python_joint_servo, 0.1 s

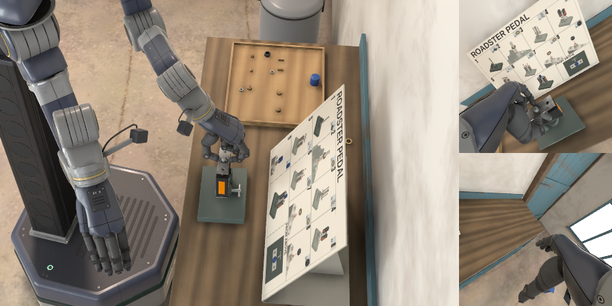R joints 41 33 9 118 -9 -114 -1, 341 -500 312, 0 0 -100, 57 -82 0, 96, tips 15 -12 123, 21 106 124, 4 106 125, -13 107 122, -28 104 102. L joints -42 32 -14 75 -21 -85 66, 457 -144 138, -2 -14 -99, -98 -18 4, 12, tips 18 -28 107, 18 -64 108, 6 -45 63, -10 -43 56, -22 -42 51. Torso joints 670. Base. Camera 715 -1166 1524, -14 60 -79, 97 25 1
right.servo_j([0.707, 0.583, 0.161, 2.062, -0.154, -1.988, -0.023])
right.gripper.move(0.096)
right.move_thumb(0.015, -0.012, 0.123)
right.move_index(0.021, 0.106, 0.124)
right.move_middle(0.004, 0.106, 0.125)
right.move_ring(-0.013, 0.107, 0.122)
right.move_little(-0.028, 0.104, 0.102)
left.servo_j([-0.740, 0.559, -0.237, 1.304, -0.368, -1.476, 1.160])
left.gripper.move(0.012)
left.move_thumb(0.018, -0.028, 0.107)
left.move_index(0.018, -0.064, 0.108)
left.move_middle(0.006, -0.045, 0.063)
left.move_ring(-0.010, -0.043, 0.056)
left.move_little(-0.022, -0.042, 0.051)
torso.move(0.670)
base.move(0.000, 0.000, 0.000)

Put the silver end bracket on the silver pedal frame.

right.servo_j([0.707, 0.584, 0.160, 2.061, -0.155, -1.989, -0.023])
left.servo_j([-0.740, 0.557, -0.237, 1.295, -0.369, -1.468, 1.164])
left.gripper.move(0.000)
left.move_thumb(0.017, -0.035, 0.104)
left.move_index(0.020, -0.053, 0.104)
left.move_middle(0.006, -0.045, 0.062)
left.move_ring(-0.011, -0.043, 0.055)
left.move_little(-0.021, -0.041, 0.051)
